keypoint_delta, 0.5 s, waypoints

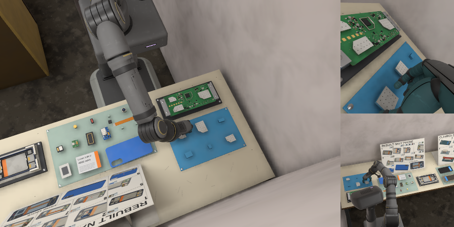R 69 854 276, 0 100 0, 92 0 39, 27, tips 12 12 104, 13 66 105, 5 37 62. Base. Camera 879, 4 93 38, 100 -4 0

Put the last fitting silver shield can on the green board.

R500512500497500498505500501t500500500i500500500m500500500 B500500500
